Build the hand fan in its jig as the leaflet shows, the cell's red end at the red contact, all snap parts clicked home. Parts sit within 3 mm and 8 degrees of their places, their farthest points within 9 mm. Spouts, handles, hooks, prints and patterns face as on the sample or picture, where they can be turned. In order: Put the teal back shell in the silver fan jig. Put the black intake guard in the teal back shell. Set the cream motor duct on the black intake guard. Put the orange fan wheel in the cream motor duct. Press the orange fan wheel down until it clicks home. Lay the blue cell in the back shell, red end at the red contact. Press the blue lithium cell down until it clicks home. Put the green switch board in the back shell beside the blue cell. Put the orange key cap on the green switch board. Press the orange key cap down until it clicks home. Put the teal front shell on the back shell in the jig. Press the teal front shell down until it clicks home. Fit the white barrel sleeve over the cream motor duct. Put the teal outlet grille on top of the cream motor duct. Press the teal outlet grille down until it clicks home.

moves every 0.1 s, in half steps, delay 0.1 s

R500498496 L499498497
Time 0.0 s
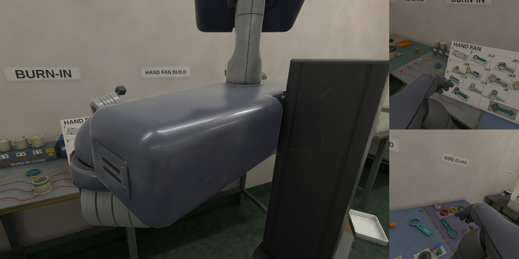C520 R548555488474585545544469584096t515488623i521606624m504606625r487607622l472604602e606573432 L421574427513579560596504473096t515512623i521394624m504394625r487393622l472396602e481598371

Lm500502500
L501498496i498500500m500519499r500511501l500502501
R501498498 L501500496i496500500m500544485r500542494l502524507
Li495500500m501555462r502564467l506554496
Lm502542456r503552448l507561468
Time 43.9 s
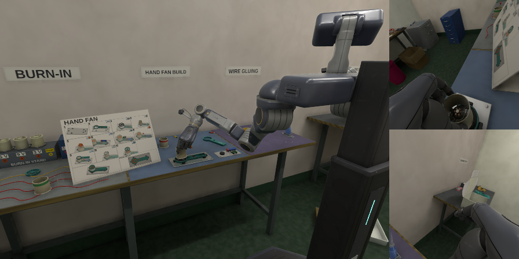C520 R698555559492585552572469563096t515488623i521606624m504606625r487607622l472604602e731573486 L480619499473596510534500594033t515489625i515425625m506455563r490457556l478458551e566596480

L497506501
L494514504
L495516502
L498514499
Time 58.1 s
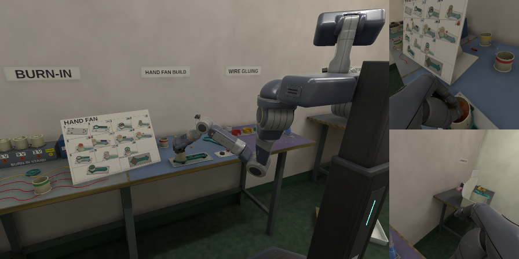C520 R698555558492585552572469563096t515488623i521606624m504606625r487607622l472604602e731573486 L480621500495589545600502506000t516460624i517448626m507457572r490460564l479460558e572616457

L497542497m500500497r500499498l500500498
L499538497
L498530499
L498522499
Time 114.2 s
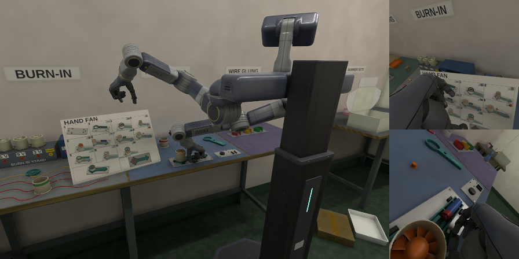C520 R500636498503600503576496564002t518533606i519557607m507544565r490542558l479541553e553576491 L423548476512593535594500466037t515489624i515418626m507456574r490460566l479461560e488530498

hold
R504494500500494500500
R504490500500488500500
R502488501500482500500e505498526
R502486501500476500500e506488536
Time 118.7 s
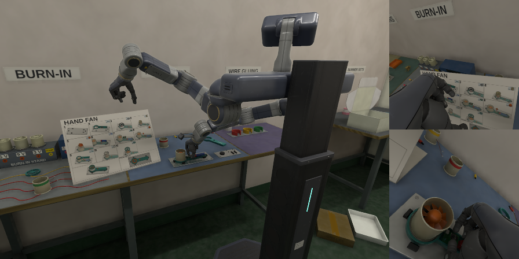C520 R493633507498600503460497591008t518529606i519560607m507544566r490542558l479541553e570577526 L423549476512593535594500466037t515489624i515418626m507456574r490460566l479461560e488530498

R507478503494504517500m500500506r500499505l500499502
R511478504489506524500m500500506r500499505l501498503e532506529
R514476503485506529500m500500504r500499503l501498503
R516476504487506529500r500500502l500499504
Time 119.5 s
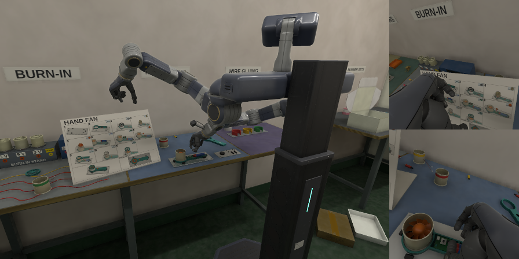C520 R495624508466593489468500595010t518529606i518565608m507543574r490540566l479539559e583582535 L423548476512593535594500466037t515489624i515418626m507456574r490460566l479461560e488530498

R503496499499500502500
hold
R503500499
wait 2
R502500501
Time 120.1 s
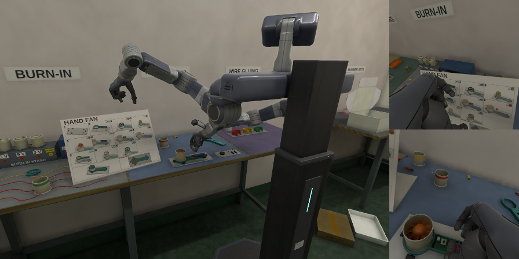C520 R495624509464593488468500595010t518529606i518565608m507543574r490540566l479539559e585583536 L423548476512593535594500466037t515489624i515418626m507456574r490460566l479461560e488530498

R502502501
hold
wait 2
Rt500499502i499501503
Rt500494509i497509511
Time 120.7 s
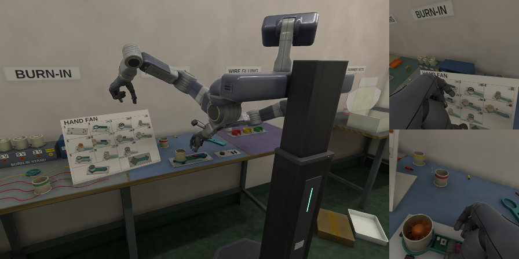C520 R495624509465593488468500595010t518529606i518565608m507543574r490540566l479539559e585583536 L423548476512593535594500466037t515489624i515418626m507456574r490460566l479461560e488530498

Rt501479517i497524517
Rt500469516i498533513
Rt499469508i500527505
Rt498479501i501514500
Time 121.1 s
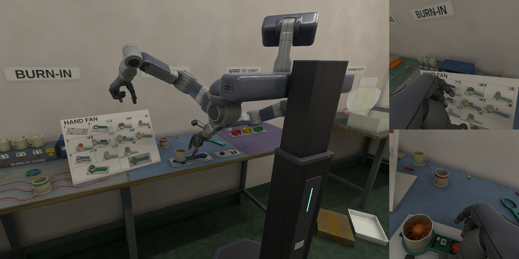C520 R495624509465593488468500595050t518504624i514595626m507543574r490540566l479539559e585583536 L423548476512593535594500466037t515489624i515418626m507456574r490460566l479461560e488530498

Rt498489498i501507498
Rt498495499
hold
hold
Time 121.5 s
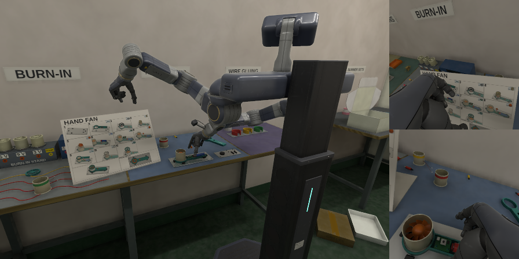C520 R495624509465593488468500595070t516488623i515602625m507543574r490540566l479539559e585583536 L423548476512593535594500466037t515489624i515418626m507456574r490460566l479461560e488530498

R502492511502502501500t500510501i500496500e502490507
R502486529501504503500t500511501i500489500e508488514
R502486556501508503500t500513501e521492519
R502490580501510503500t500512500e530494522
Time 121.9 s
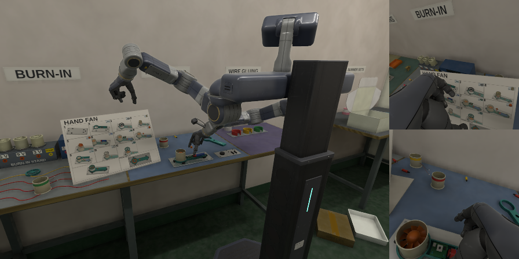C520 R495622513463592489470499595056t516497624i515592627m507543574r490540566l479539559e586582537 L423549476512593535594500466037t515489624i515418626m507456574r490460566l479461560e488530498

R501496594500512504500t499513500i499492499e535494522
R502502601500512504500t499512500i499488500e535496520
R502508597499510504500t500512500i500487500e532500516
R501514584496510505500t500501500i500498500e526504510
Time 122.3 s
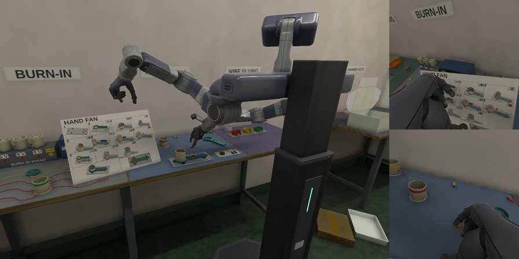C520 R495622535460592493478498598035t515512624i515581625m507543574r490540566l479539559e593581542 L423548476512593535594501466037t515489624i515418626m507456574r490460566l479461560e488530498

R502516556t501506500i501495500m500500499r500500498l500500499
R504518529499504502500t500502500i500496500m500500501r499500500l500500501
R502512511
Rt500502500r500500501l500500501
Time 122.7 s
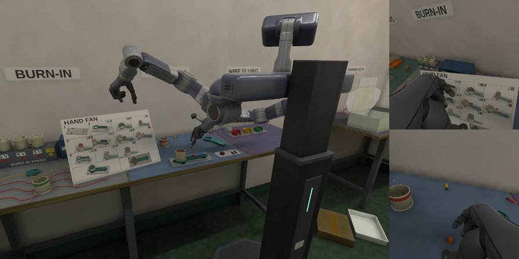C520 R495626546458591493483500598027t515517625i515575625m507543574r490540566l479539559e597582543 L423548476512593535594500466037t515489624i515418626m507456574r490460566l479461560e488530498

Rt501508499i501492499m500500498r500500498l500500498
Rt500502500i500497500m499500500r501500500l500500499
Ri500502500
Rt499497500m500500501r500500501l500500501
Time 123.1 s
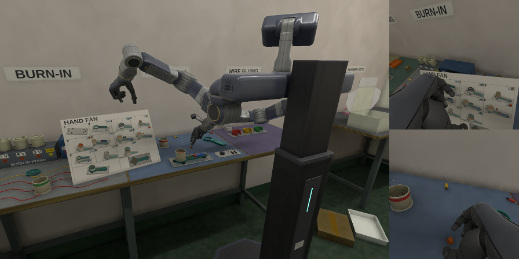C520 R494626546458591493483500598020t516522624i515570625m506543573r490540565l478539559e597582543 L423548476512593535594500466037t515489624i515418626m507456574r490460566l479461560e488530498

hold
R503496497
hold
hold
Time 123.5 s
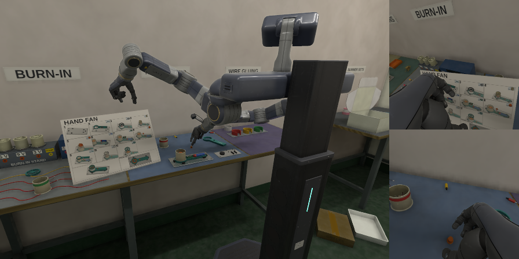C520 R494626546458591493483500598025t515519624i515575625m506543574r490540566l478539559e597582543 L423548476512593535594500466037t515489624i515418626m507456574r490460566l479461560e488530498

hold
R501508509t500505500i500496500
R498518516
R501528513t500505500i500496500
R502532505t500504500i500496500
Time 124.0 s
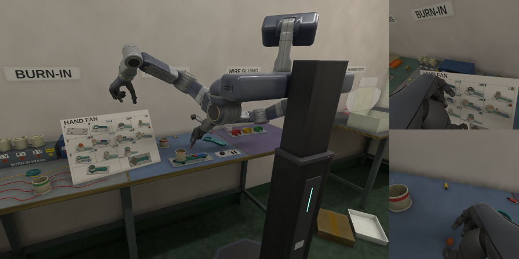C520 R494628548458591493483500599020t515522624i515572625m506543574r490540566l478539559e597583543 L423548476512593535594500466037t515489624i515418626m507456574r490460566l479461560e488530498

R502528501t500503500i500496500
R501518498t500503500i500496500e498502499
Rt500504500i500496500
Ri500496500
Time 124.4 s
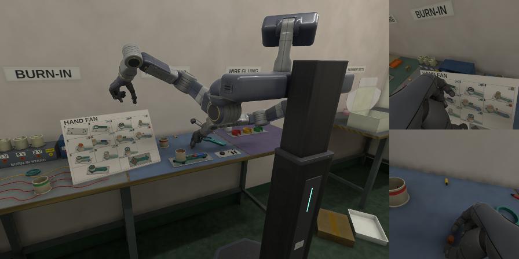C520 R494634548458591493482500598014t515526624i515568625m506543574r490540566l478539559e597585542 L423549476512593535594500466037t515489624i515418626m507456574r490460566l479461560e488530498

Rt500504500i500496500
R502500501t500504500i500495500
Rt499504500i500495500
Rt499504500i500495500
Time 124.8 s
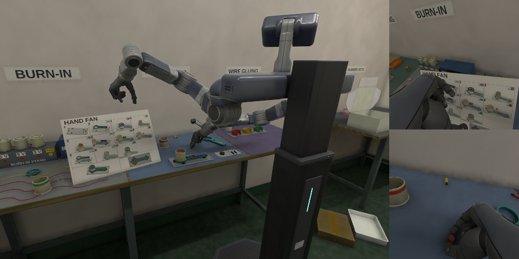C520 R494634548458591493483500598009t516530624i516563625m506543574r490540566l478539559e597585542 L423548476512593535594500466037t515489624i515418626m507456574r490460566l479461560e488530498

Rt499505500i500495500
Rt499505500i500495500
Rt499506500i501495500
Rt499503499i500497499
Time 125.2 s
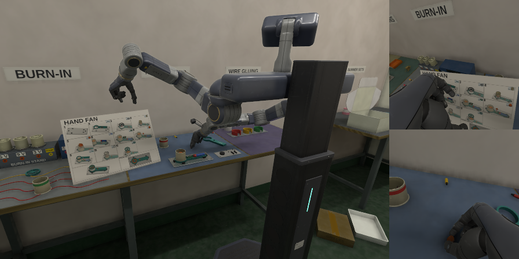C520 R494634548458591493483500598003t516533625i516558626m506543574r490540566l478539559e597585542 L423548476512593535594501466037t515489624i515418626m507456574r490460566l479461560e488530498

Rt500508497i501494497m500500498r500500498l501500499
Rt500510496i501491496m500500497r500500497l501500497
Ri501492497m500500497
Rm500500497r500500497l501500497
